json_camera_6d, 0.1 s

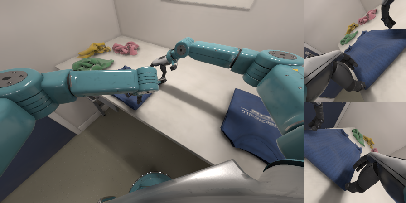R 31 -155 611, -6 58 81, -84 -47 28, 52, tips 15 14 124, 21 80 125, 4 80 125. L -91 -17 507, -5 58 82, 73 58 -36, 52, tips 15 -13 124, 21 -80 125, 4 -80 125. Base. Head -15 52. Camera 1274, 0 -61 -79
{"right": {"position": [0.031, -0.155, 0.611], "rotation": [-0.543, 0.665, -0.513, -0.837, -0.472, 0.275], "gripper": 0.052, "thumb": [0.015, 0.014, 0.124], "index": [0.021, 0.080, 0.125], "middle": [0.004, 0.080, 0.125]}, "left": {"position": [-0.091, -0.017, 0.507], "rotation": [0.682, -0.578, 0.449, 0.730, 0.579, -0.365], "gripper": 0.052, "thumb": [0.015, -0.013, 0.124], "index": [0.021, -0.080, 0.125], "middle": [0.004, -0.080, 0.125]}, "base": [0.000, 0.000, 0.000], "head": [-0.262, 0.908]}

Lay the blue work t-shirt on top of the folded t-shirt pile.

{"right": {"position": [0.032, -0.139, 0.626], "rotation": [-0.543, 0.664, -0.514, -0.838, -0.472, 0.276], "gripper": 0.052, "thumb": [0.015, 0.013, 0.124], "index": [0.021, 0.080, 0.125], "middle": [0.004, 0.080, 0.125]}, "left": {"position": [-0.087, -0.004, 0.522], "rotation": [0.684, -0.576, 0.448, 0.728, 0.580, -0.366], "gripper": 0.052, "thumb": [0.015, -0.013, 0.124], "index": [0.021, -0.080, 0.125], "middle": [0.004, -0.080, 0.125]}, "base": [0.000, 0.000, 0.000], "head": [-0.262, 0.908]}
